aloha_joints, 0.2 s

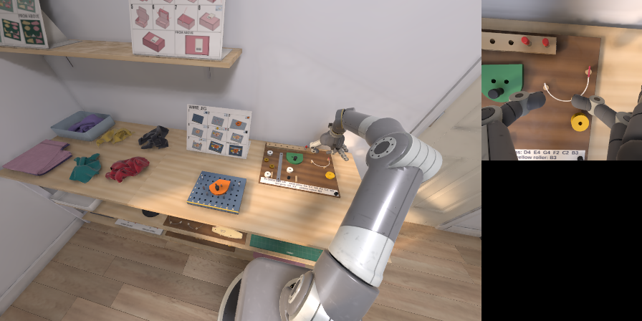R joints 28 52 29 67 -43 63 74, 798 -157 99, 23 -3 -97, 0 -100 3, 39, tips 0 -37 159, 30 125 157, 0 25 160, -30 121 160. Torso joints 648. Base. Camera 18 173 758, 67 15 -72, 21 -98 0
[0.488, 0.903, 0.499, 1.162, -0.752, 1.098, 1.298, 0.26, 0.000, -0.037, 0.159, 0.030, 0.125, 0.157, 0.000, 0.025, 0.160, -0.030, 0.121, 0.160, 0.648, 0.000, 0.000, 0.000]

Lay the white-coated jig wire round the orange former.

[0.488, 0.975, 0.483, 1.020, -0.755, 1.161, 1.211, 0.21, 0.000, -0.034, 0.157, 0.030, 0.125, 0.157, 0.000, 0.020, 0.160, -0.030, 0.125, 0.157, 0.648, 0.000, 0.000, 0.000]
